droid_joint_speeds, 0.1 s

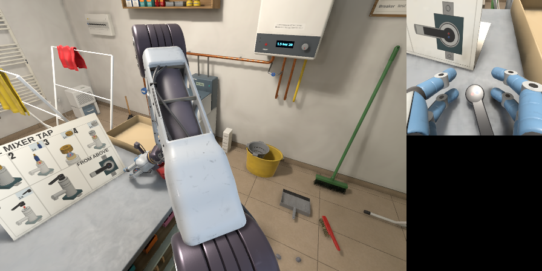R joints 42 52 118 123 45 -78, 760 -287 40, 77 10 -63, 11 -99 -1, 53, tips 19 -35 147, 18 35 147, -18 35 147, -18 -34 147. Torso joints 513. Camera 194 112 643, 38 -73 -57, -89 -46 0

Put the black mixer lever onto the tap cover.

[0.01, 0.05, -0.02, 0.02, 0.02, -0.04, 0.58, 0.000, 0.000, 0.000, 0.000, 0.000, 0.000, 0.000, 0.000, 0.000, 0.000, 0.000, 0.000, 0.000]
